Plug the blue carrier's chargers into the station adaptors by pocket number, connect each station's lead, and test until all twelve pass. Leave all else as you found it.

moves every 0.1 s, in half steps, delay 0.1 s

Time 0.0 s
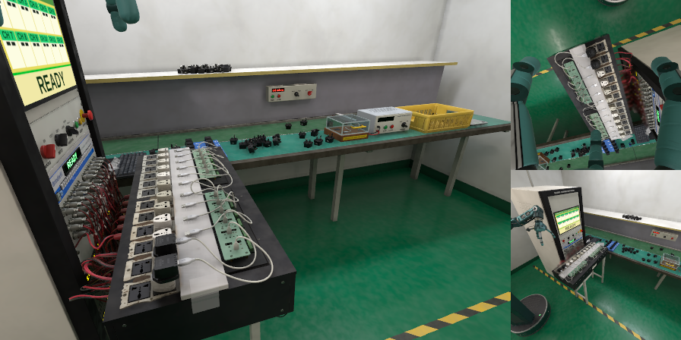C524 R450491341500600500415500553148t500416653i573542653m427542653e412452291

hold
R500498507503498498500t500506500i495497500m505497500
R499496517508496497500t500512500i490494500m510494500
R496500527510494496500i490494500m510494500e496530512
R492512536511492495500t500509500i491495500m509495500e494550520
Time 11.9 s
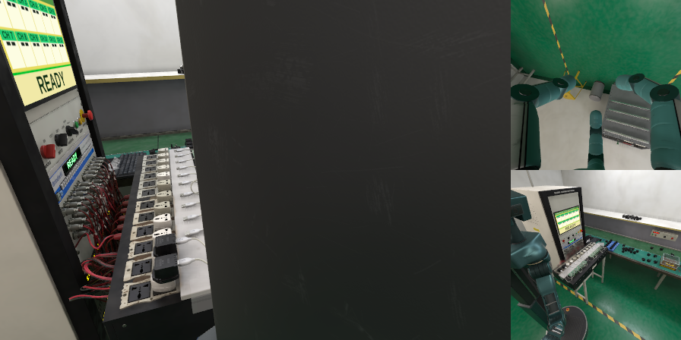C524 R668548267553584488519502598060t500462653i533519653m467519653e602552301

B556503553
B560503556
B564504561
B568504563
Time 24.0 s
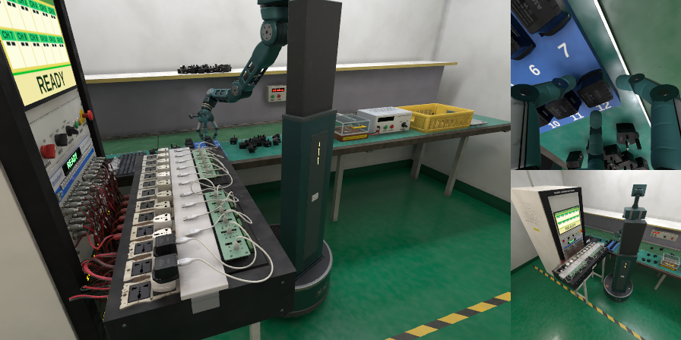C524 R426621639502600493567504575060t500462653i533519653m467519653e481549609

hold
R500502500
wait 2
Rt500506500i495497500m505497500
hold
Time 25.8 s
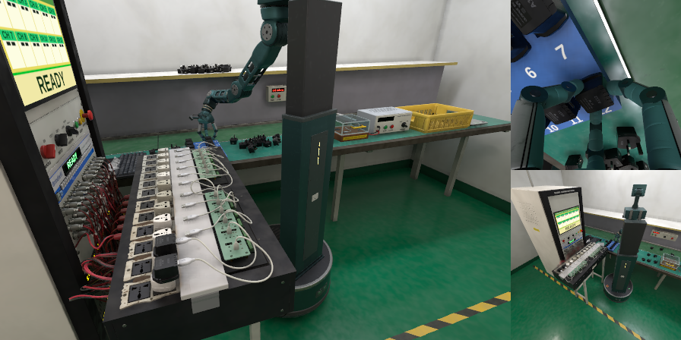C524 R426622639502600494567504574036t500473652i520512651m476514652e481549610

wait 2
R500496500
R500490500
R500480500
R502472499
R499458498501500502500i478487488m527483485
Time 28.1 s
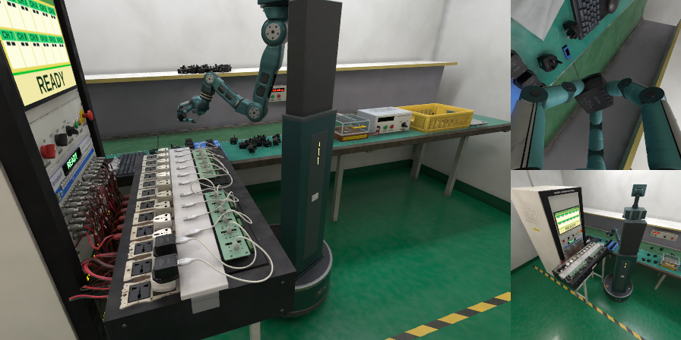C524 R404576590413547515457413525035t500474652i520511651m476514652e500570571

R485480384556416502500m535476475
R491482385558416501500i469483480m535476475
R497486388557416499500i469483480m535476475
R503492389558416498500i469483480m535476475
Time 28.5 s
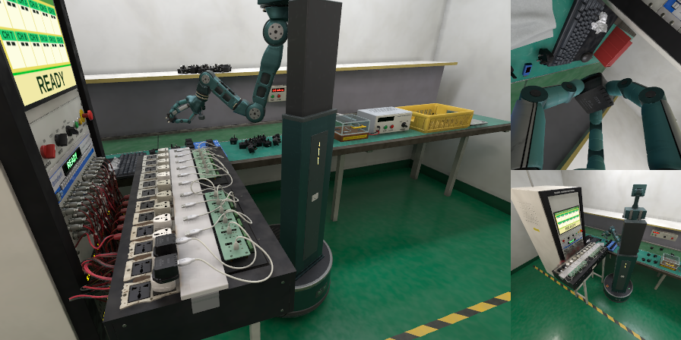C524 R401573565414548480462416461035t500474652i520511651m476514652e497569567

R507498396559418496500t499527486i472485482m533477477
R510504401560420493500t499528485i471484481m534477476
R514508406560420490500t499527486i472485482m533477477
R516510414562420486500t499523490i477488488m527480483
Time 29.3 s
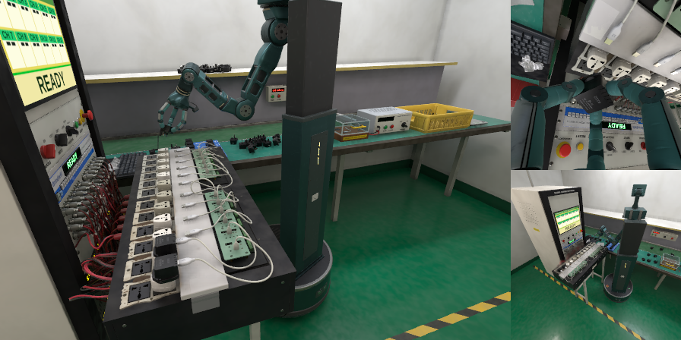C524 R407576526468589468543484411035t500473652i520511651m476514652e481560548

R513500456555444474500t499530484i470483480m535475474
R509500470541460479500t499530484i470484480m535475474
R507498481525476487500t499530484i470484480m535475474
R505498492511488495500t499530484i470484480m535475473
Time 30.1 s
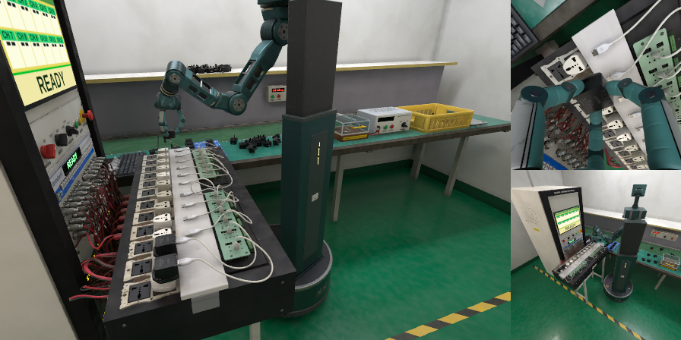C524 R411577518493600498574504433035t500474652i520511651m476514652e476553537

Rt499530484i470484481m535475474
R493506504t499530484i470484481m535475474
R486512511t499530484i470484481m535475473
R474520519500498500500t499530484i471484481m535475473
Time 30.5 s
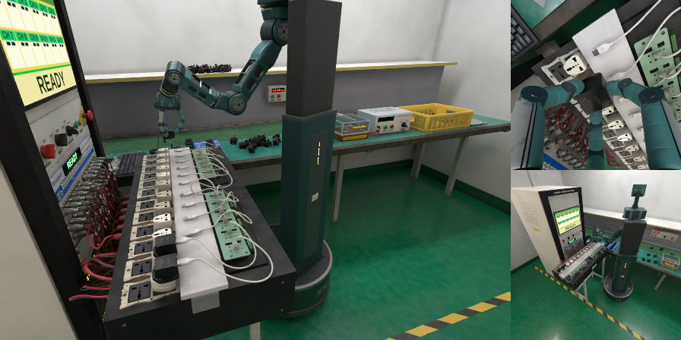C524 R410578518493600498574504433035t500474652i520511651m476514652e475553538

R467526523t499530484i471484481m535475473
R467528523t499530484i471484481m535475473
R474526519501500502500t499530484i471484481m535475473
R486518511t499530484i471484482m535474473
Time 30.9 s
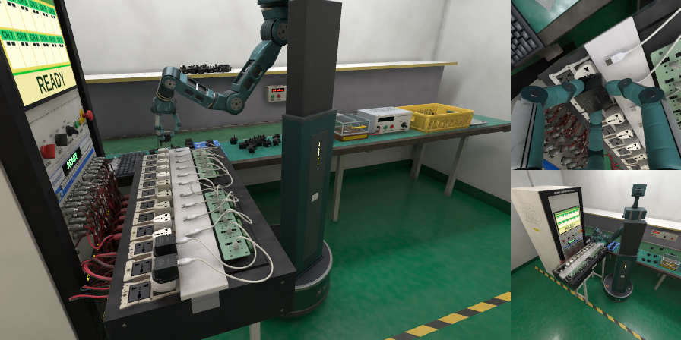C524 R403583523494600498574504433035t500474652i520511651m476514652e473553541

R495512503t499530484i471484482m535474473
R500506500t499530484i471484482m535474473
Rt499530484i471484482m535474473
Rt499530484i471485482m535474473
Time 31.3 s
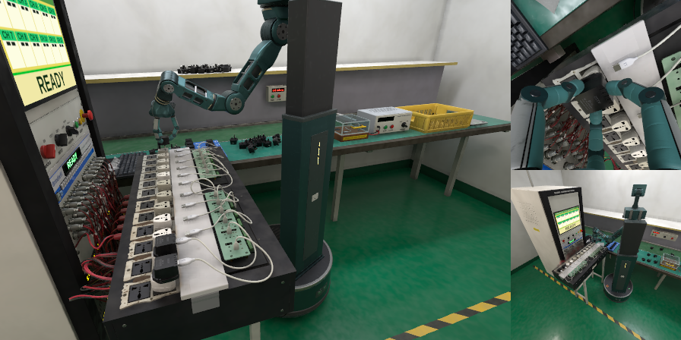C524 R402585524493600499574505433035t500474652i520511651m476514652e474553541

Rt499530484i471485482m535474473
Rt499530484i471485482m535474473
R502500499t499530484i471485482m535474473
R502502499t499530483i471485482m535474472
R503504501498498501500t499530483i472485482m535474472
R501508502t499530484i472485483m535474473
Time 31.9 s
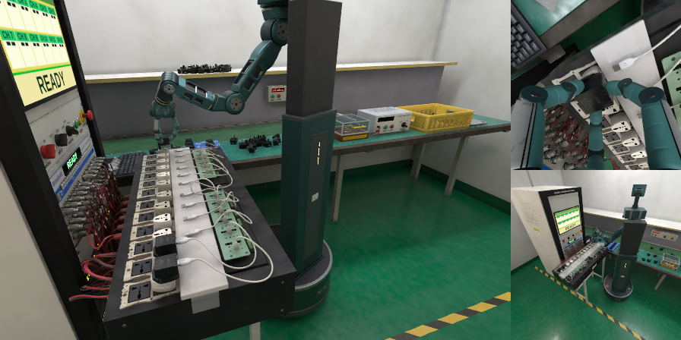C524 R402586524492600498575505434035t500474652i520511651m476514652e474554542

R501510502t499530485i472485483m535474474
R500510500t499529485i472485483m535474474
R500508500t499530484i472485482m535474473
R500508500t499529485i472485483m535474473
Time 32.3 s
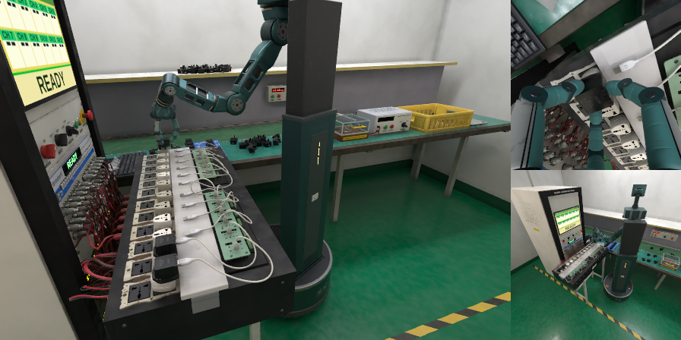C524 R402588524492600498575505434035t500474652i520511651m476514652e475554542

Rt499529485i472485483m535474474
Rt499529485i472485483m535474474
R502502499t499529484i472485483m535474473
Rt499530484i472485483m535474473
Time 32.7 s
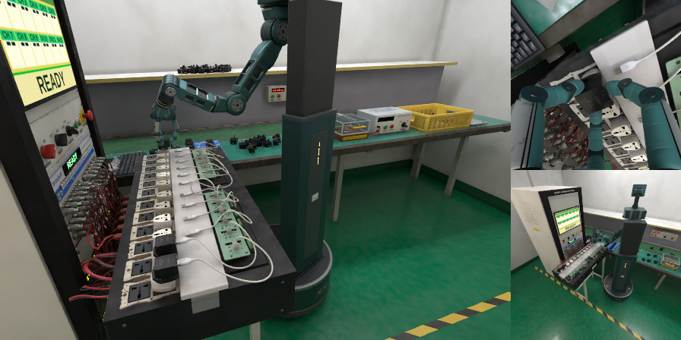C524 R402588524492600498575505434035t500474652i520511651m476514652e475555542

Rt499529484i472485483m535474472
R500508500t499529484i472485483m535473472
R500514500t499529485i472486484m535473473
R500518500502500499500t499529485i472486484m534474474
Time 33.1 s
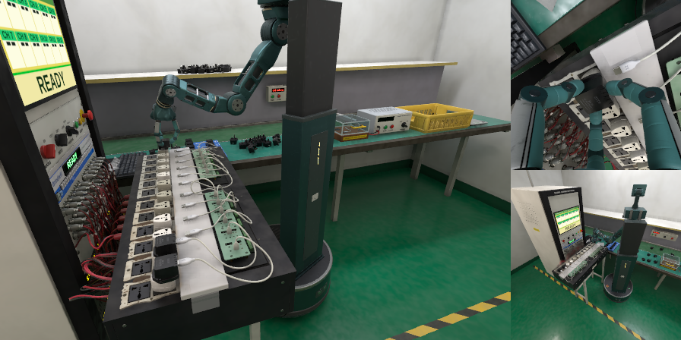C524 R402589524492600498575505434035t500474652i520511651m476514652e475555542

R500524500t499529485i472486484m534474474
R500528500t499529485i472486484m534474475
R500530500t499529485i472486484m533474475
R500528500t499529485i473486484m533474475
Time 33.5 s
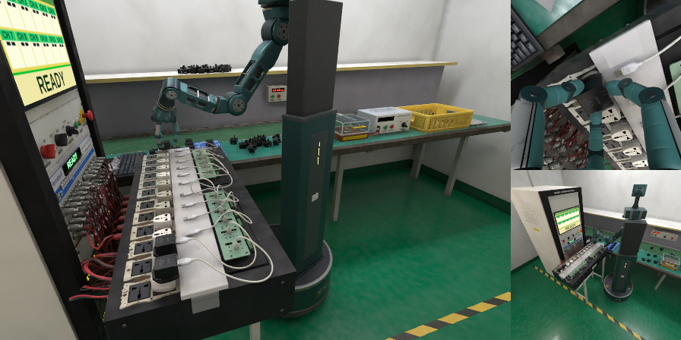C524 R402592524491600499575506434035t500474652i520511651m476514652e476555542

R500526500t499529485i473486484m533474475
R500518500i468481477m536479476
R500514500
R500506500
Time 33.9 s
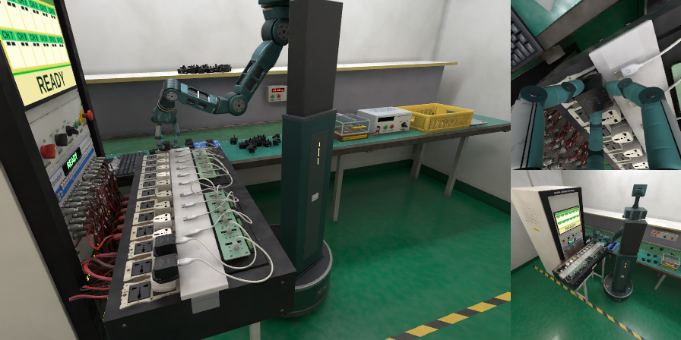C524 R402592524491600499575505434034t500474652i519511651m476514652e476555542

R500500500
R500498500
hold
hold
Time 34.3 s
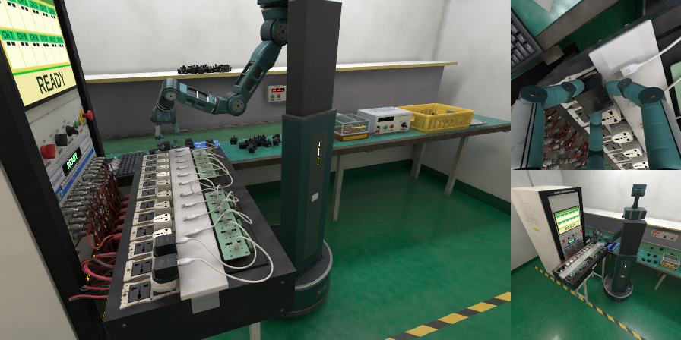C524 R402592524492600499575505434034t500474652i519511651m476514652e476555542

Rt500516494i483490491m520489491
Rt500500499i499500500m501500500
Rt500499500i501500500m499500500
Rt500499500i501501500m499500500
Rt500499500i501501500m499500500
Rt500498500i502501500m499501500
Rt500495500i507504500m496502500
Rt500494500m496503500
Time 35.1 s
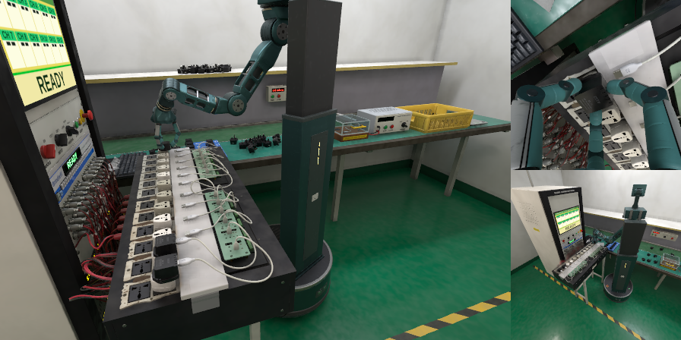C524 R402592524492600499575505434043t500469652i523513652m473516653e475555542

Rt500497500i506504501m497502500
Rm499500500
hold
hold
R500496500t500496500i504502500m497502500
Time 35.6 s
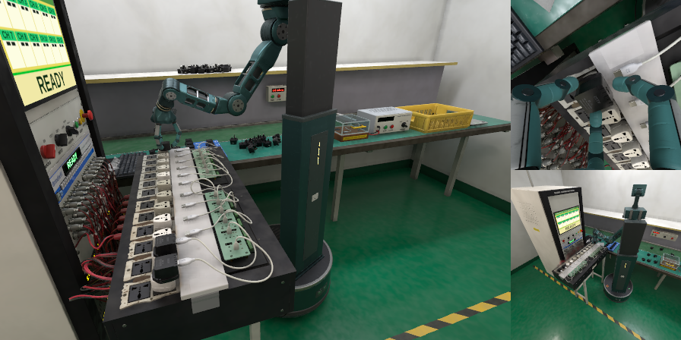C524 R402592524492600499575505434052t500465652i529517653m470517653e475555542

R500490500
R500478500498500501500
R501466502497502502500
R503462508487512506500
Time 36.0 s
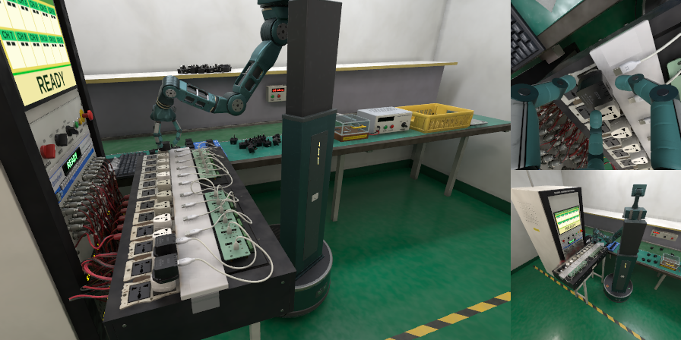C524 R402587524492600498574505433060t500462652i533519653m467519653e475555542

R502462515476524511500
R503470527459542517500
R503478538446556523500
R505484549439568523500
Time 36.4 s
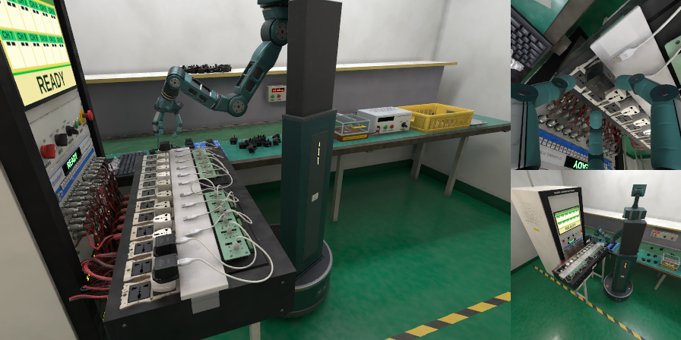C524 R402581528475594475553491415060t500461652i533519653m467519653e478559549

R504484554435572520500
R503484560435576518500
R503482567436578515500
R503482576438578514500
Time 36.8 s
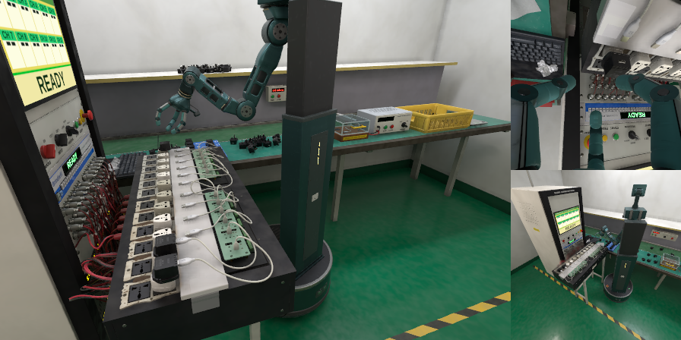C524 R402576541444571458507453412060t500461652i533519653m467519653e488566560

R503484583438580511500
R505488589439582508500
R506494596439582505500
R511502600440582503500
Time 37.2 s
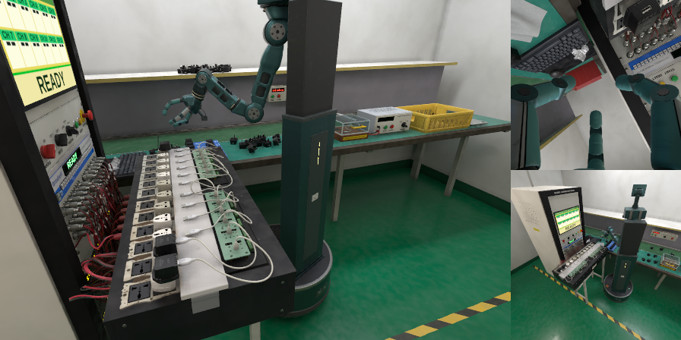C524 R403573560417549473468419450060t500461652i533519653m467519653e498569567

R516510604441584500500
R519514604442584499500
R523516604442584499500
R530520602441586497500
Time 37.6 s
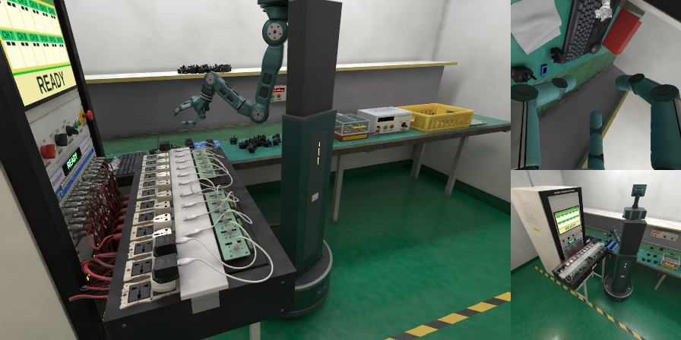C524 R407576583411545507456411513060t500461652i533519653m467519653e504571570

R533524600443586496500
R536532593442584494500
R537538588441582493500
R540544581440582488500
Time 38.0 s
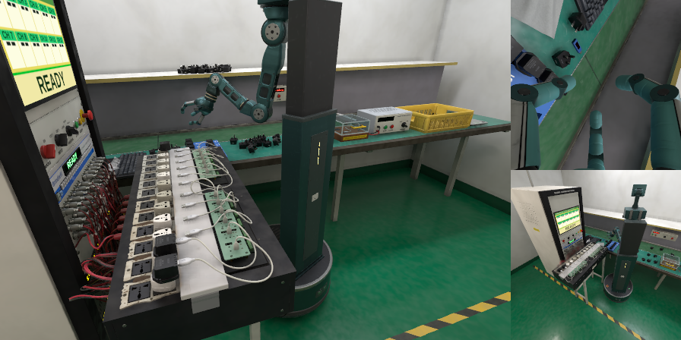C524 R415582604427558536480431570060t500461652i533519653m467519653e505571573

R540550574439580487500
R536558565439580482500
R536564556437576479500
R530568547435572473500
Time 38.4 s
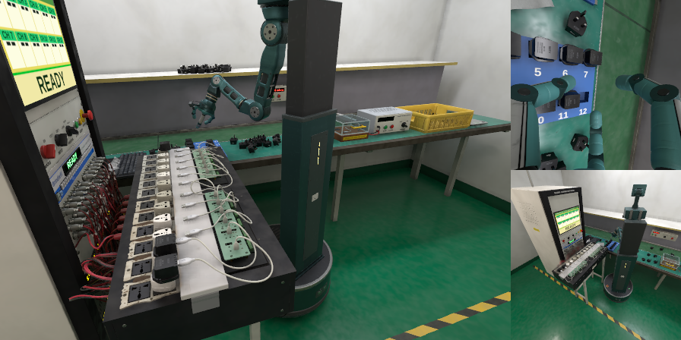C524 R424595618459583537523470593060t500461652i533519653m467519653e502569579

R529568541435568465500
R523562533439560463500
R518556524444550464500
R512540516458536472500
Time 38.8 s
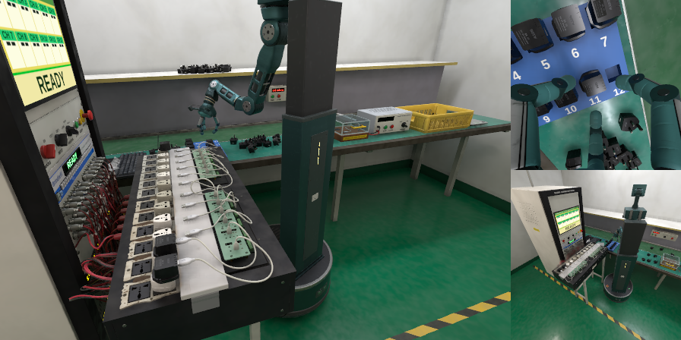C524 R430609624493600506559499581060t500461652i533519653m467519653e492563592

R508524509474522481500
R505512504487510491500
hold
hold
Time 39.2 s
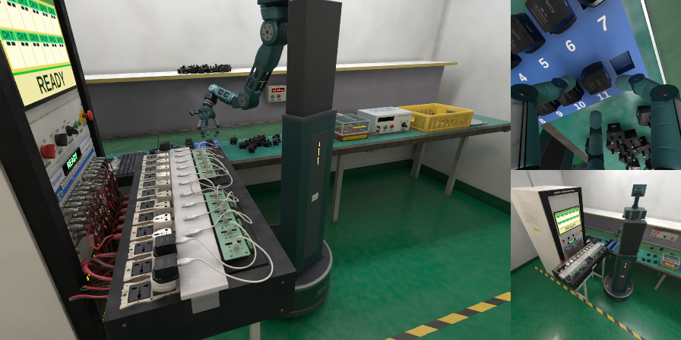C524 R431613625502600493567504574060t500461652i533519653m467519653e489560597

hold
R499508498
R499518498
R499526498500502500500
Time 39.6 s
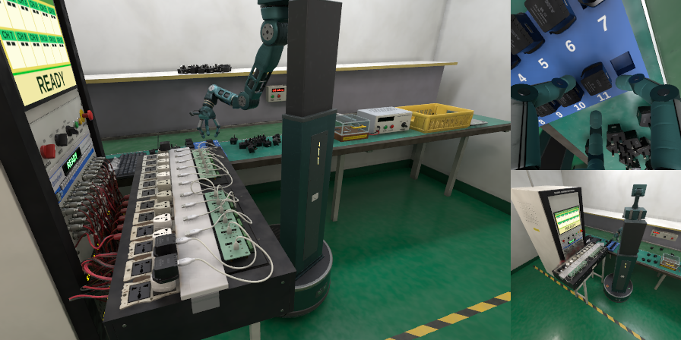C524 R431614625502600493567504574060t500461652i533519653m467519653e490561596

R499532498
R500532500
R500528500
R498520501
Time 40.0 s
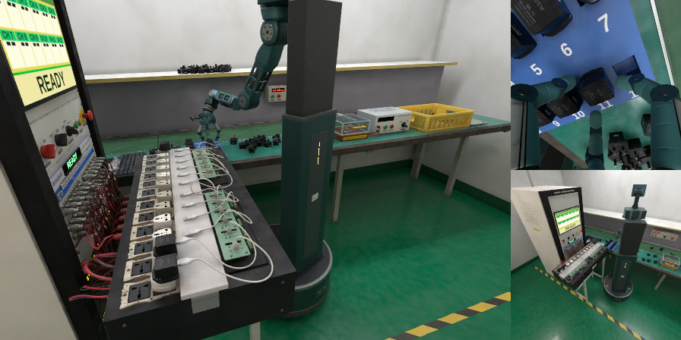C524 R431621625502600493568504573060t500461652i533519653m467519653e490561596

R500512500
R500506500
hold
hold
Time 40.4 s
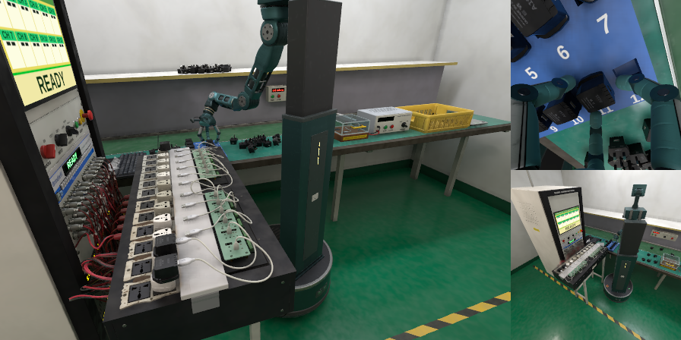C524 R431623624502600493568504573060t500461652i533519653m467519653e490561596

hold
Rt500504500i496497500m505497500
hold
Rt500504500
Rt500504500i496497500m505497500
Rt500504500i496497500m505497500
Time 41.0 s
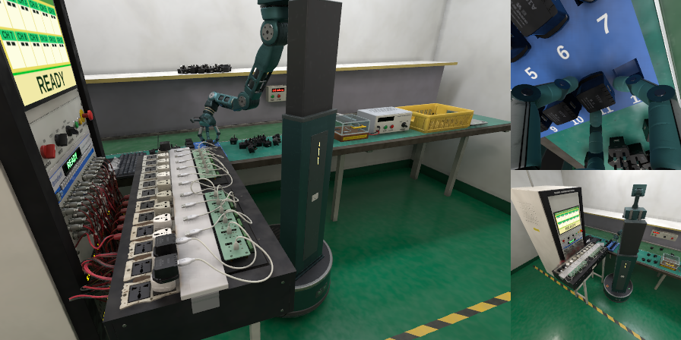C524 R431623624502600493568504573051t500466652i529517652m471517653e490561596

Rt500504500i496497500m505497500
Rt500504500i496497500m505497500
Rt500499500i496497500m501500500
Rt500501500i499499500m502499499
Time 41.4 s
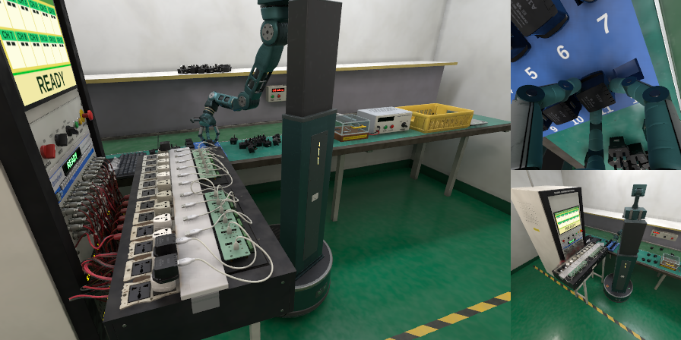C524 R431623624502600493568504573042t500469652i525514653m475514653e490561596

Rt500512496i486492494m516491493
Rt500524490i474485484m529483483
Rt500530485i465480476m536479475
Ri467481477
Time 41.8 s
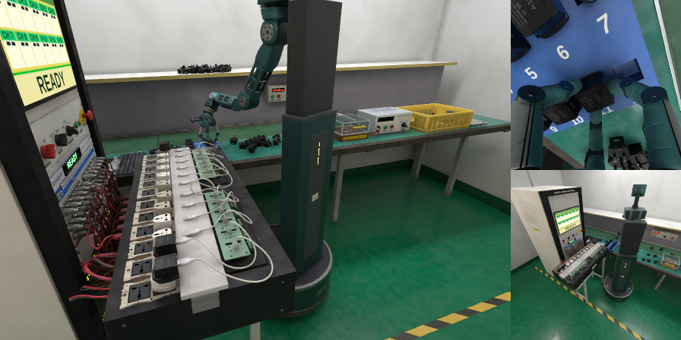C524 R431623625502600493568504573036t500471652i521512651m477513652e490561596

Ri469482479
hold
Rm535479476
Rm535479476
R500496500
R500492500
R500484500
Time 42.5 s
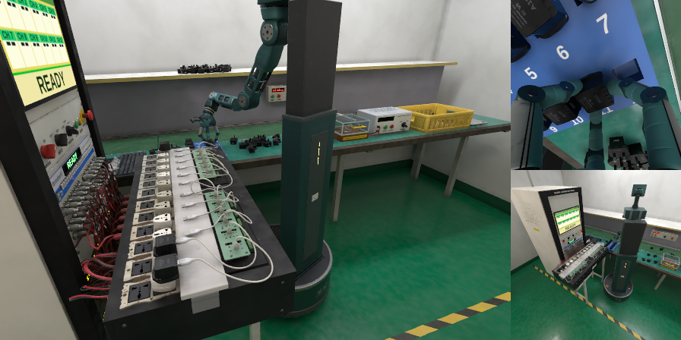C524 R431622625502600493568504573036t500471651i521512651m477513652e490561596

R500476500
R500466500502500499500m534479476
R499454498503498501500i469482480m534479476
R497442495509492506500m534478476
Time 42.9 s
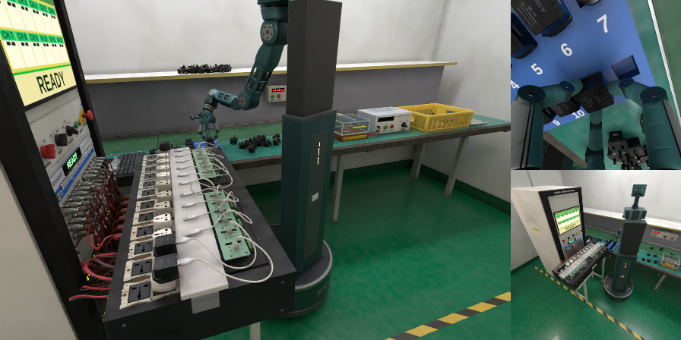C524 R431616625502600494568503573036t500471651i521512651m477513652e490561596

R495434489521482515500m534478476
R489432479537468524500m534478476
R482432469552454533500i470482480m534478476
R476434458560442535500m534478476
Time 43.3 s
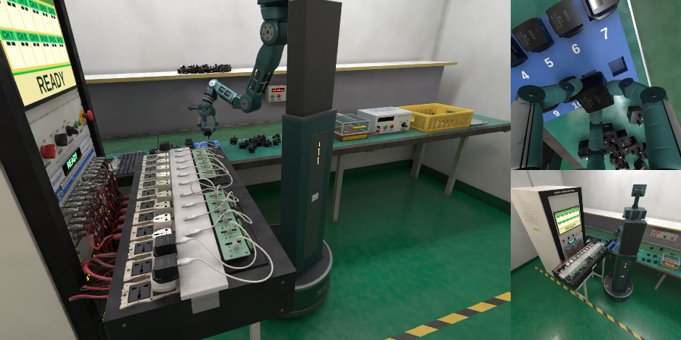C524 R428602622487598513554495584036t500471651i521512651m477513652e495566587

R473434451564434533500m534478476
R467438445565430527500m534478476
R465442437563426524500i470482480m534478476
R464448428562424520500i470482480m534478476
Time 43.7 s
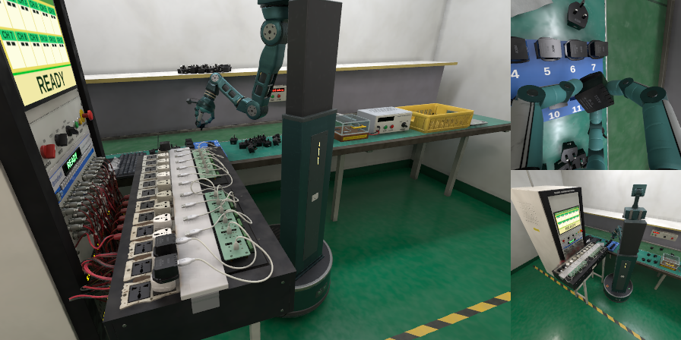C524 R421588612452578541514461591036t500471651i521512651m477513652e502570576

R463454419562420515500i470482480m534477476
R463460412560418512500m534477476
R465468404558418508500m533477476
R468476397558418506500m533477476
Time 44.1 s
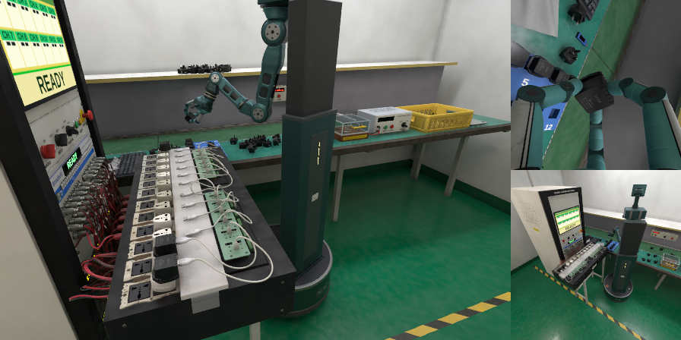C524 R412578594422553533474425561036t500471651i521512651m477513652e506571571

R472478392557416504500m533477476
R478482388557416504500m533477476
R483484385557416504500m533477476
R490488383556418502500m533477476
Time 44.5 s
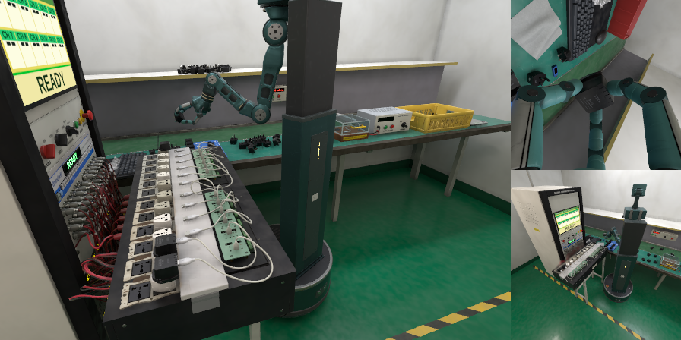C524 R407574570410543501457410501036t500471651i521512651m477513652e504571567

R494492383558418501500m533477476
R498496385559416500500m533476476
R506502390560418497500i470482481m533476476
R509504392560418497500m533476476
